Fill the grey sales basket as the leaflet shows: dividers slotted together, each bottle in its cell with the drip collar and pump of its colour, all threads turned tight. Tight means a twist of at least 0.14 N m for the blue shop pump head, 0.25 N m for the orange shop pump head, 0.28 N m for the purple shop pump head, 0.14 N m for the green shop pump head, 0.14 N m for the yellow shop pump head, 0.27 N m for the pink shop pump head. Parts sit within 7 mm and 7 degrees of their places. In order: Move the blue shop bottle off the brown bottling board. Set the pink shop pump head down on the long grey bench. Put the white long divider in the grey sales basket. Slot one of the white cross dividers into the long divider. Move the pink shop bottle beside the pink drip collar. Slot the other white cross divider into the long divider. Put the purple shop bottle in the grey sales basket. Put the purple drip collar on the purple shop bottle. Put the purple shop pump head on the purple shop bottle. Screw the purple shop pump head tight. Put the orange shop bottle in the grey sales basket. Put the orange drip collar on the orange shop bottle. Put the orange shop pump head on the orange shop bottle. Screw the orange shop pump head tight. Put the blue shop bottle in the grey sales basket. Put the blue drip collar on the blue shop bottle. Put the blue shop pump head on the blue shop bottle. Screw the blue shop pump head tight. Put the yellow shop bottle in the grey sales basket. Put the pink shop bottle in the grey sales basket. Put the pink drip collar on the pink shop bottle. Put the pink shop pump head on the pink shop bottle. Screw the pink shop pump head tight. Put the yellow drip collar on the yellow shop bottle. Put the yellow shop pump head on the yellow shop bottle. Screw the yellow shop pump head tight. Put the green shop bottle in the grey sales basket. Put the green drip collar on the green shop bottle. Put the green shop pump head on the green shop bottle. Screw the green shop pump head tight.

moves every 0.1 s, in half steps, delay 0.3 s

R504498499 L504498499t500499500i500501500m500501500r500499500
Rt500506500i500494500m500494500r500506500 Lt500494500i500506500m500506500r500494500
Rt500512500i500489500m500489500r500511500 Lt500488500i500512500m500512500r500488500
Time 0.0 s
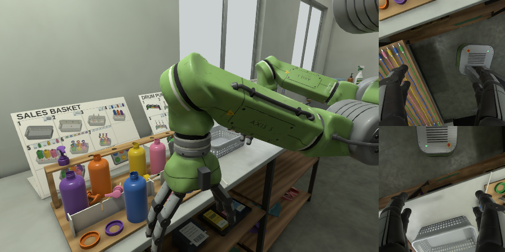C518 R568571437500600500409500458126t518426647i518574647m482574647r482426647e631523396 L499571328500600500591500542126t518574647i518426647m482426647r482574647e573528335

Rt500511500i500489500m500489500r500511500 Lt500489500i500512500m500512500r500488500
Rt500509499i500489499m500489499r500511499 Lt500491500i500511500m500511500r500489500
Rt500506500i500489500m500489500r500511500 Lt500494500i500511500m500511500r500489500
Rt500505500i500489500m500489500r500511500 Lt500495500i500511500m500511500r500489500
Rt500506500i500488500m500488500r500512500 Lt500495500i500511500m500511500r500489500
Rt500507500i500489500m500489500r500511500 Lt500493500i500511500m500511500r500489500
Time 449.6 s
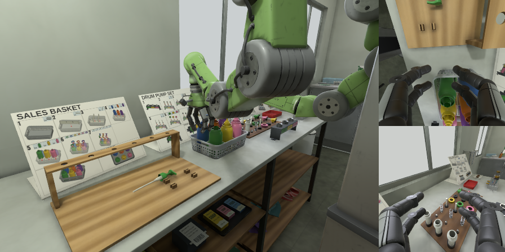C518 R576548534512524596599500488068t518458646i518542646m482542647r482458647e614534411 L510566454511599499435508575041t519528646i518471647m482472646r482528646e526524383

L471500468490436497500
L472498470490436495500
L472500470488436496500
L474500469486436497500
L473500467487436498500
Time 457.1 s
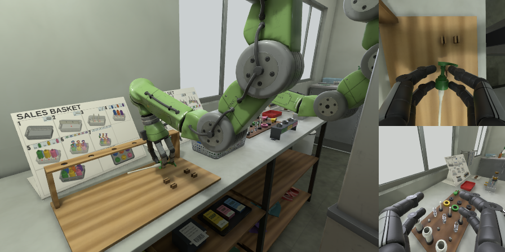C518 R586548540512524596599500488068t518458646i518542646m482542647r482458647e616534412 L476585418525597501559486420021t518519647i518482647m482480647r482521647e518539369

R503460497 L505454496518540519500
R503464497 L503442497522550524500m500506498
R502476499 L501438502522556526500r500494498
L499442509522558526500r500493498
R500498500 L495448517522558526500
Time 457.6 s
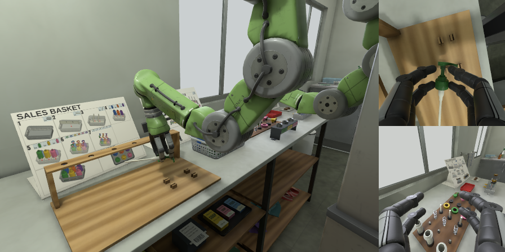C518 R586540540512524596599500488068t518458646i518542646m482542647r482458647e615532412 L476576418513599508535503406021t518519647i518482647m482480647r482521647e523537365

L491458522520556527500m500506498
L489466529513556531500
L489474534509554537500r500492498
L486484539506552540500m500507498
L483490547506552540500
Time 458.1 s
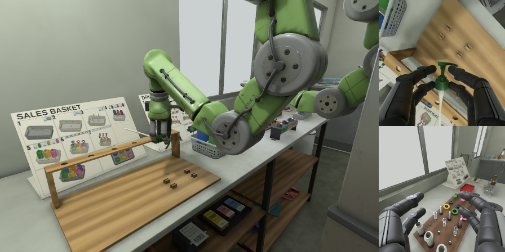C518 R586539540512524596599500488068t518458646i518542646m482542647r482458647e615532413 L474563424495597524477522405021t518519647i518482647m482480647r482520647e527537363

L480494552506554540500r500492498
L482496556507554542500
L487494553507554542500r500491498
L494492549506552540500m500508498
L504488547501550544500
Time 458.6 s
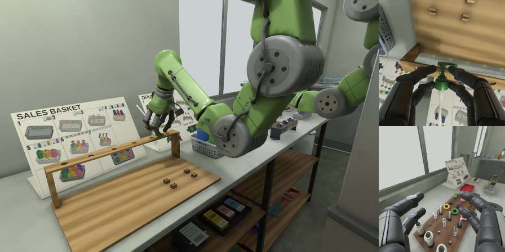C518 R586539540512524596599500488068t518458646i518542646m482542647r482458647e615532412 L468560438474589537427507432021t518519647i518482647m482480647r482520647e528540363

L514482546496546548500r500491497
L526476544493542551500
L535472543494540553500
L540472539492540554500m500509497
L543470536492542554500r500491497
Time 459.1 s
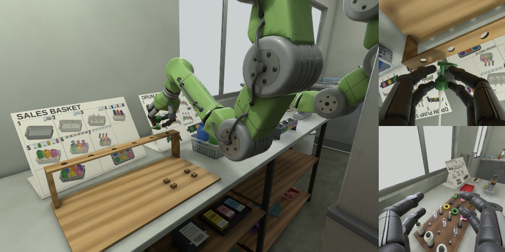C518 R586539540512524596599500487068t518458646i518542646m482542647r482458647e615532412 L470556453459576551409470472021t518519647i518482647m482480647r482520647e531541361

R501498497 L543466536489540553500m500510497
L543468536487536553500
L543468537486532556500
L546468539483528559500m500510497
L546468539481524560500
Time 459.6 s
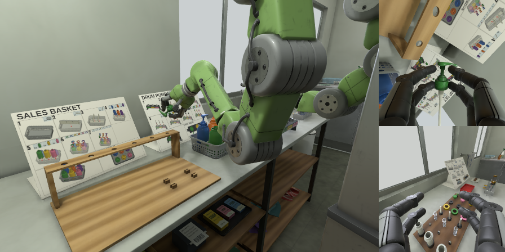C518 R586539540512524596599500487068t518458646i518542646m482542647r482458647e615532412 L481547464446557562433426509022t518519647i518482647m482480647r482519647e533542357

L545468537481522560500m500511497r500491496
L547472530481522560500
L551474524481522560500
L552480515479518561500r500490497
L554486508477510559500
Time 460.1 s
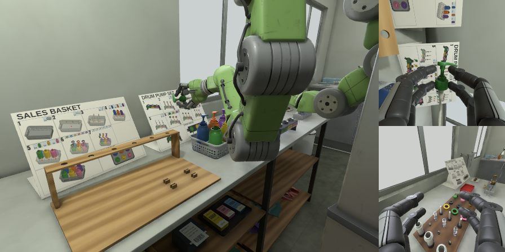C518 R586539540512524596599500487068t518458646i518542646m482542647r482458647e615532412 L493538474435534568488407535022t518519647i518482647m482480647r482520646e534542359

L558490500475504560500
L560494495474500563500m500511497
L562498490474498563500
L565502485476498562500r500489497
L563502481476498562500m500511496
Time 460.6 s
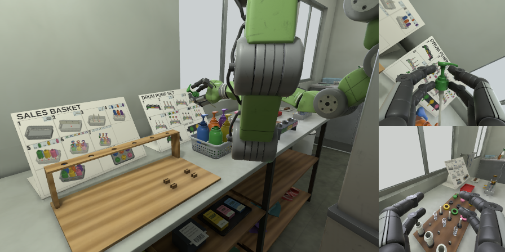C518 R586539540512524596599500487068t518458646i518542646m482542647r482458647e615532412 L507534477429513569537423552022t518519647i518482647m482480647r482520646e534542360

L563502481474498563500
L560502483475498560500r500488497
L553504483477498555500
L538510488484498538500
L521514492492500520500
